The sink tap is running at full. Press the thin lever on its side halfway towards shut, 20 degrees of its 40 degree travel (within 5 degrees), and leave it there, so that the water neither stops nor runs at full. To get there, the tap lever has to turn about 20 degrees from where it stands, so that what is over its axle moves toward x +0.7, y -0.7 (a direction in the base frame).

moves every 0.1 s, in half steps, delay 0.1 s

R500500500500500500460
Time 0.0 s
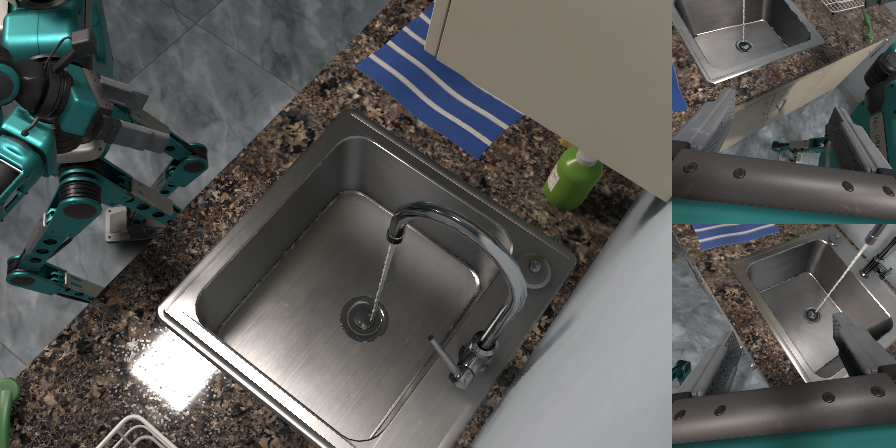C562 R447723404576563514541470414094e371741358 L466718504511557418402491480094e445747588

R510504492502504501460
R525512480504508500460
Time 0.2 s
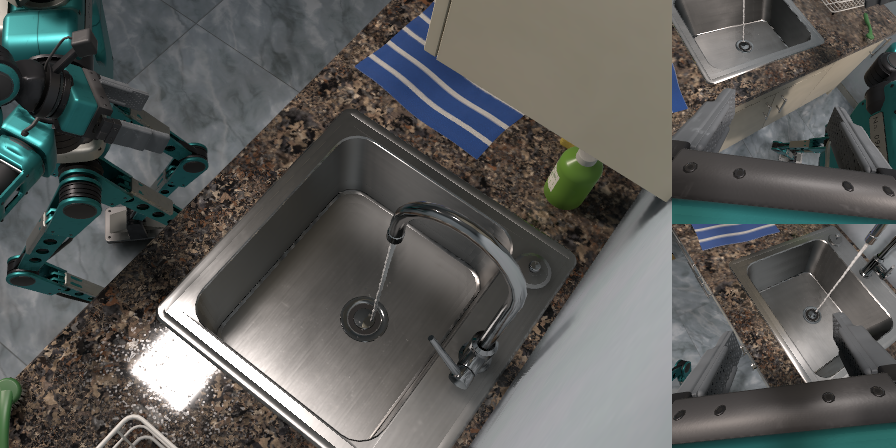C562 R447723404576563514540470414093e371741358 L466718504511557418402491480094e445747588

R541522467508512503460
R555530452511518505460
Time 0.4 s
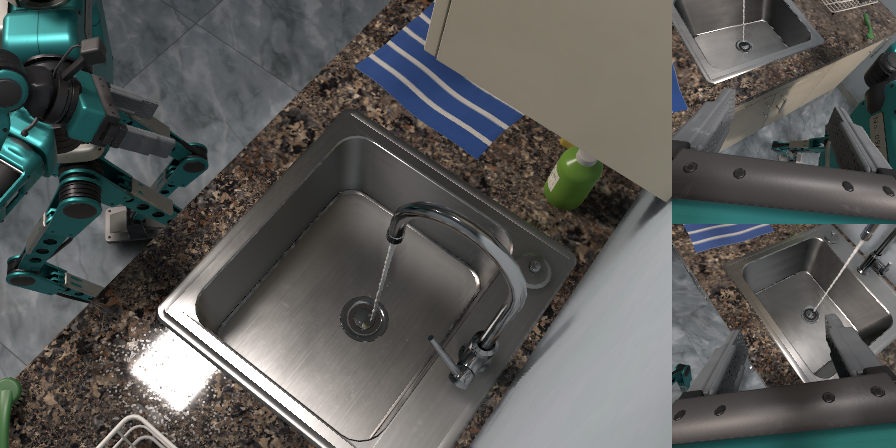C562 R451725402577563512537472411075e372742358 L466718504511557418402491480094e445747588

R567536444514522504460
R572538440516526505460
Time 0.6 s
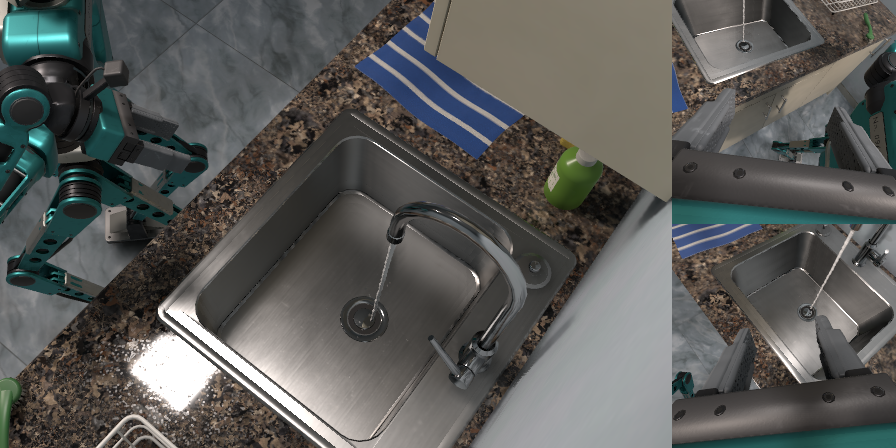C562 R458729396576564510531477408057e373743357 L466718504511557418402491480094e445747588

R576540437516526505460
R578542438516526505460
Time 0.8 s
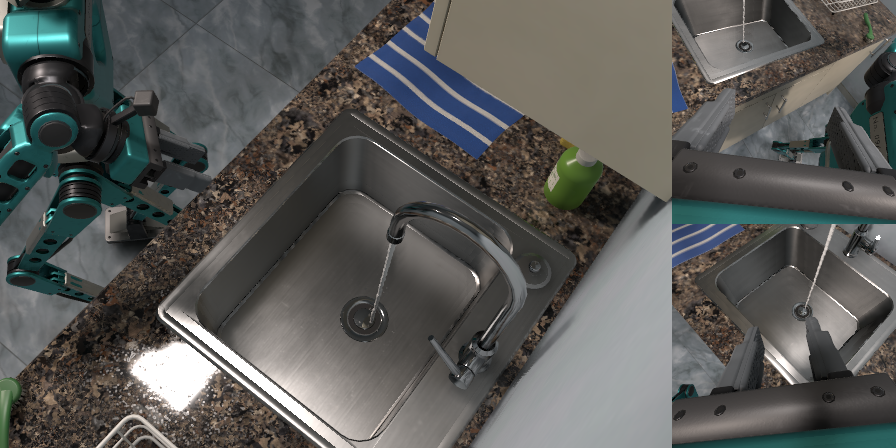C562 R466733389575566507522484404039e374743357 L466718504511557418402491480094e445747588

R578542438517526504465
R579542437517526504500
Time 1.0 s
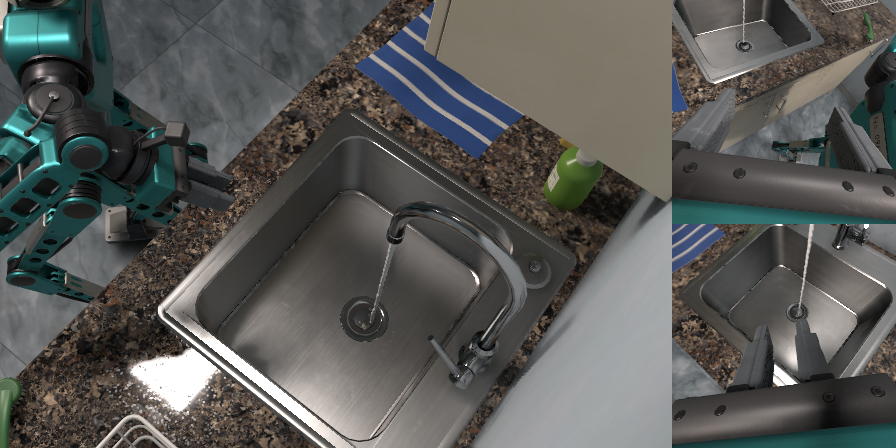C562 R474738382574567504513490401021e376741356 L466718504511557418402491480094e445747588

R580542439516528505500
R581542441516528505500
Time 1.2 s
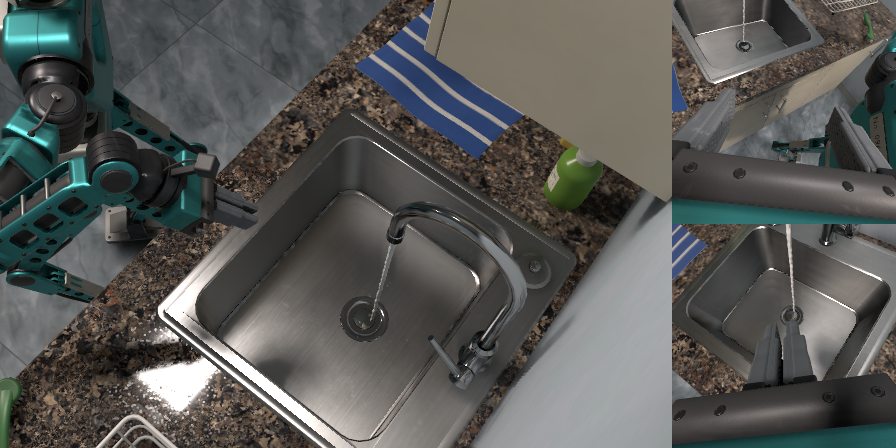C562 R483742376573568501504497400003e380740355 L466718504511557418402491480094e445747588

R581542441516526505500
R582542443514526504500
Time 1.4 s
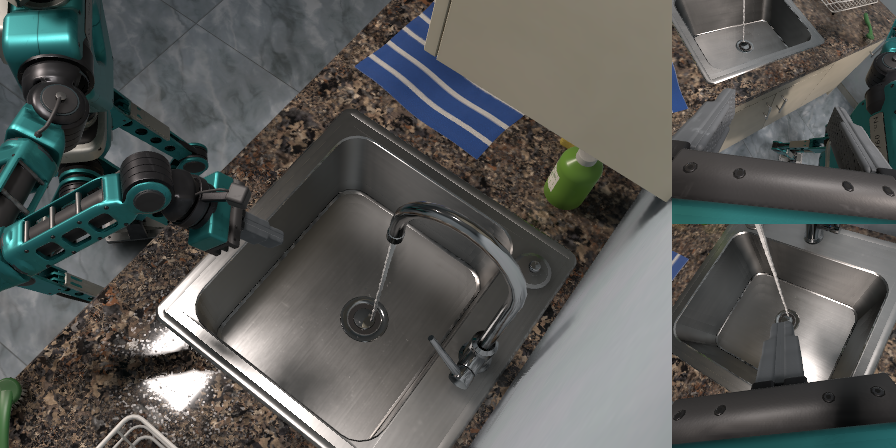C562 R492747369571570498494503400000e386739354 L466718504511557418402491480094e445747588

R582544446514526504500
R584542447517526504500
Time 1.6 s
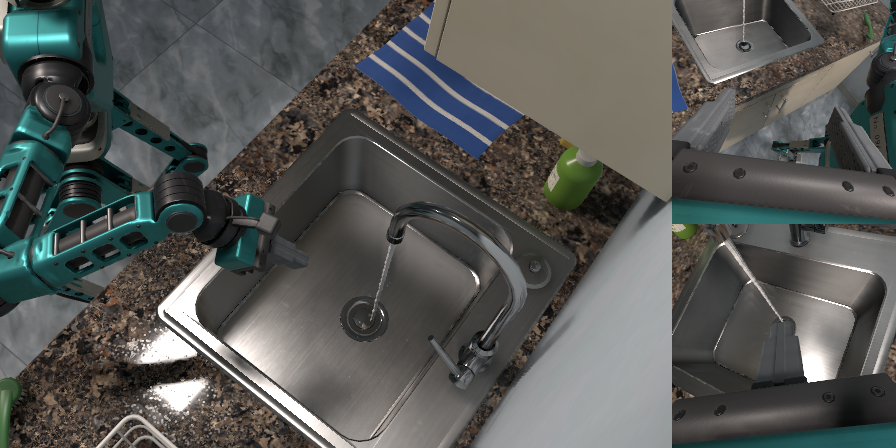C562 R501752363569572495484508402000e394740352 L466718504511557418402491480094e445747588

R585542450517528504500
R585544453516528505500
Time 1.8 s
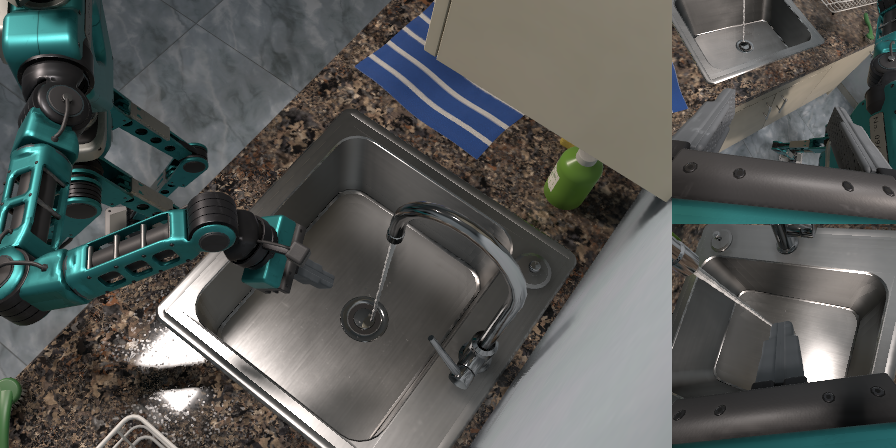C562 R510757357568573493475514404000e404744351 L466718504511557418402491480094e445747588

R582544458516526505500
R578540464514522504500e595550526
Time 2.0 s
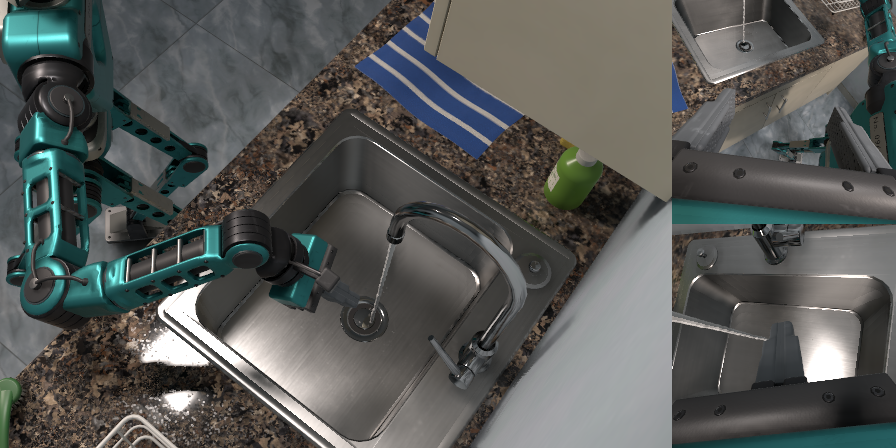C562 R519762352565576491465519408000e416752352 L466718504511557418402491480094e445747588

R567534474511520502500e577534528
R557528482509518501500e565524528
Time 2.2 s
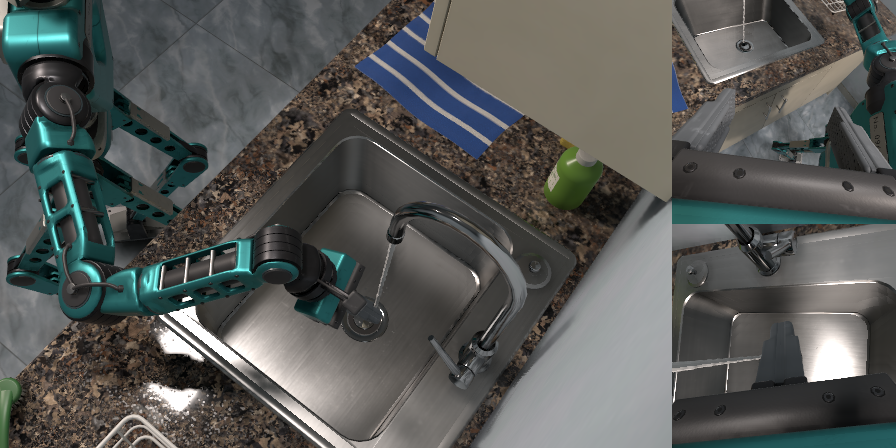C562 R528766349563577490458523412000e426758355 L466718504511557418402491480094e445747588

R546524487508514503500
R536516492506510502500
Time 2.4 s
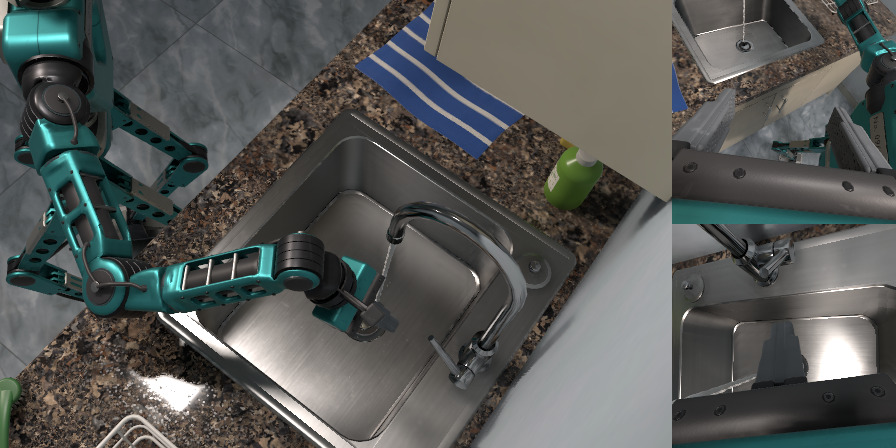C562 R533769347561578489452526416000e433761358 L466718504511557418402491480094e445747588

R521508497
R508502498500502500500
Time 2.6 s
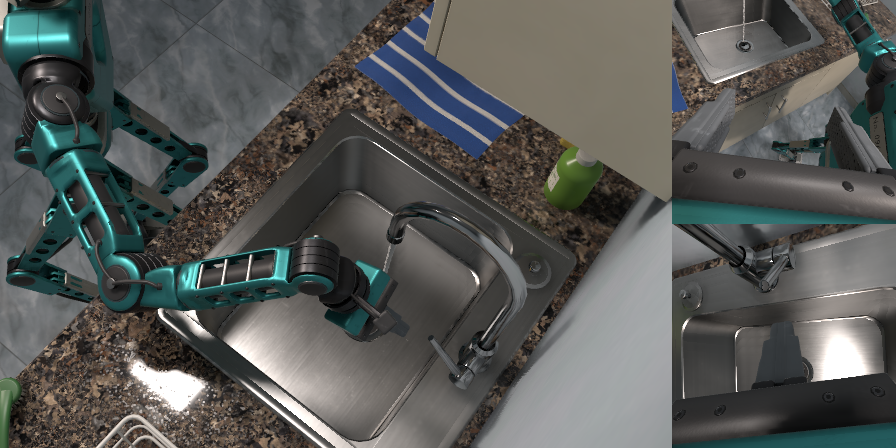C562 R537771347561579489449527418000e438762361 L466718504511557418402491480094e445747588

R501500498500502500500
hold
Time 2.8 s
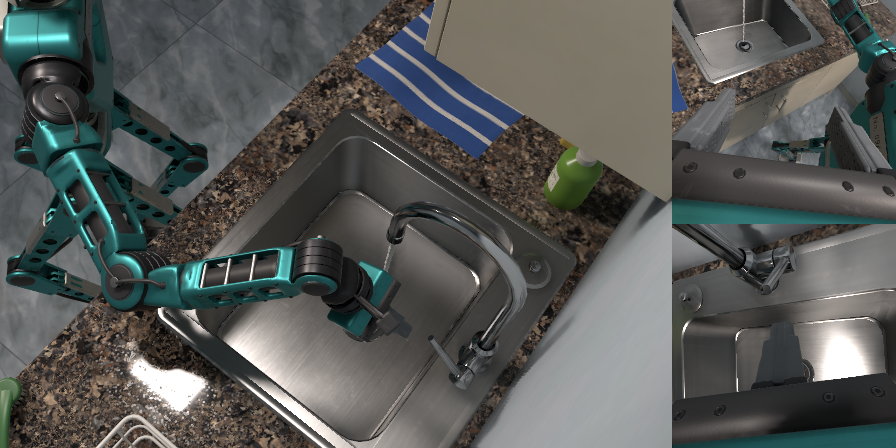C562 R537771346560579488449527418000e439762361 L466718504511557418402491480094e445747588

hold
R510508495
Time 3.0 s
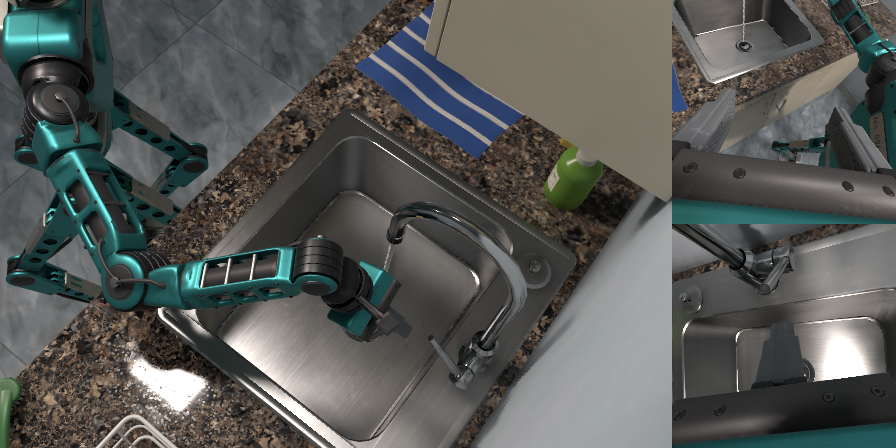C562 R537771346560579488449527419000e439762361 L466718504511557418402491480094e445747588

R528520487
R540518483
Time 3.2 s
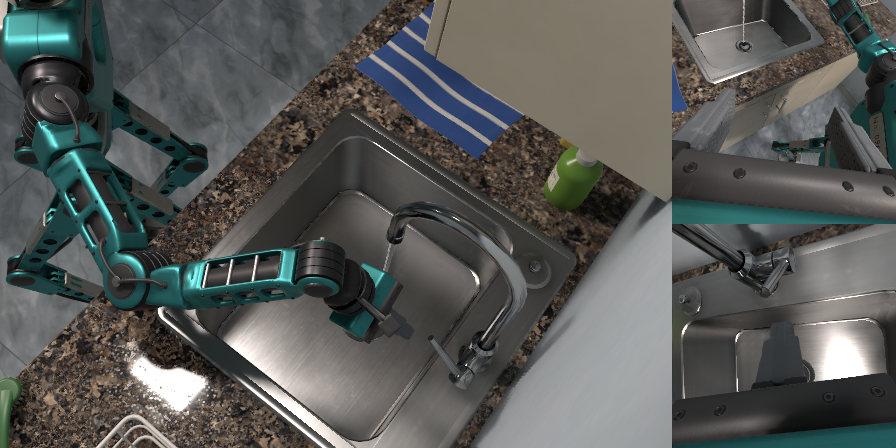C562 R539772346560579488449527419000e440762362 L466718504511557418402491480094e445747588

R542504482
R535490482
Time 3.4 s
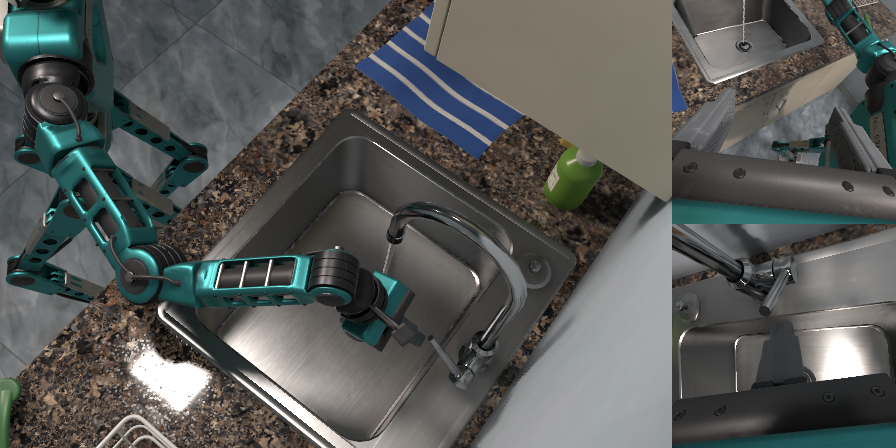C562 R544774343560579489449527419000e444762364 L466718504511557418402491480094e445747588

R528482482
R524480482
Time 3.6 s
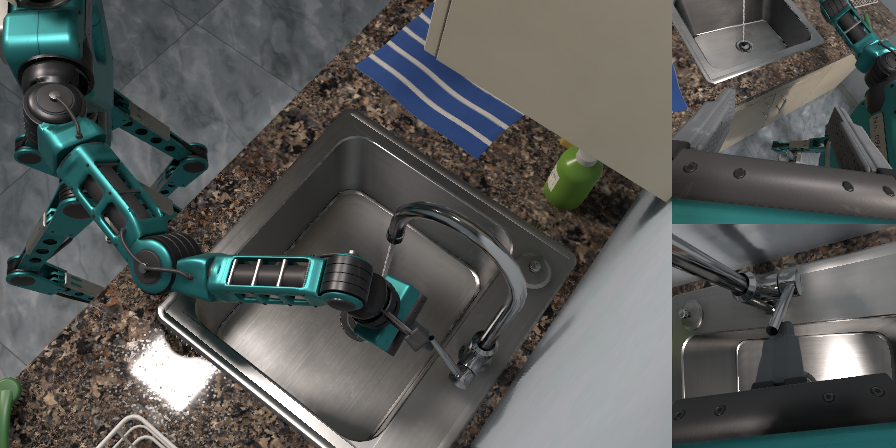C562 R547772341560579489449527419000e451759369 L466718504511557418402491480094e445747588

R523482484
R519486486
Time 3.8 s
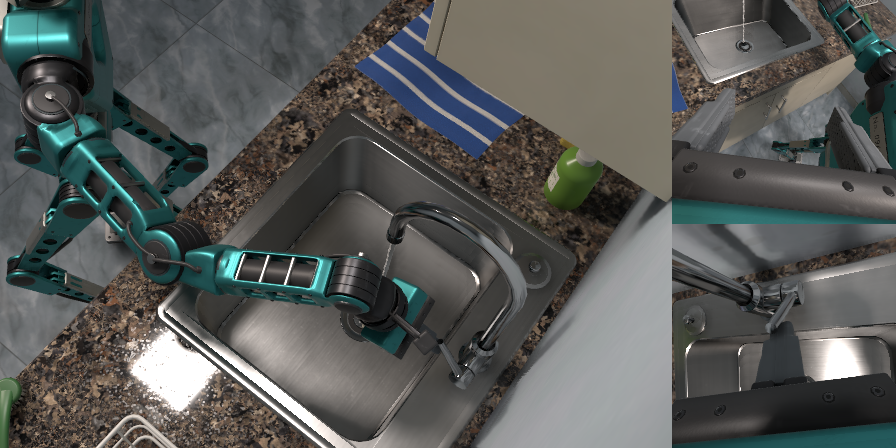C562 R549770340560579489449527419000e453757371 L466718504511557418402491480094e445747588

R514490490
R510494492
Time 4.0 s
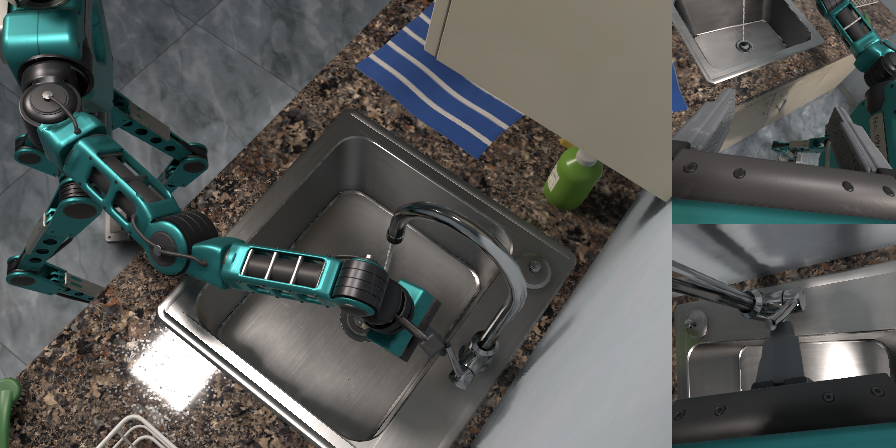C562 R551769339560580489449527419000e455754373 L466718504511557418402491480094e445747588

hold
hold
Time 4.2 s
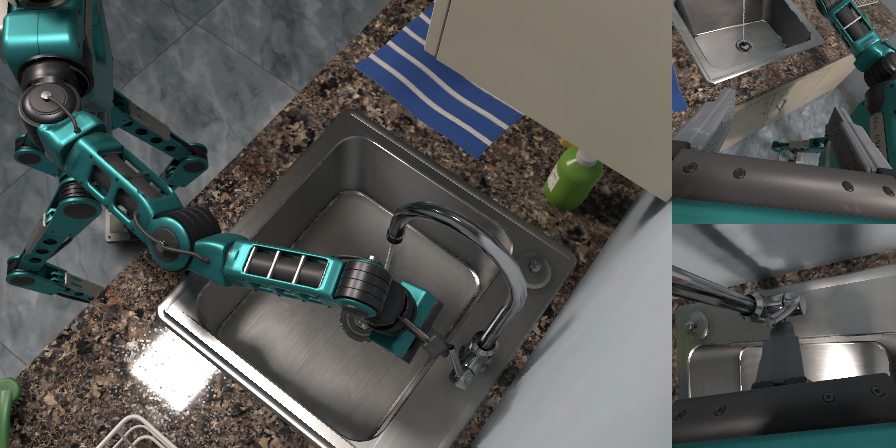C562 R551769338560579489449527419000e456753374 L466718504511557418402491480094e445747588

R503496499
R492492505
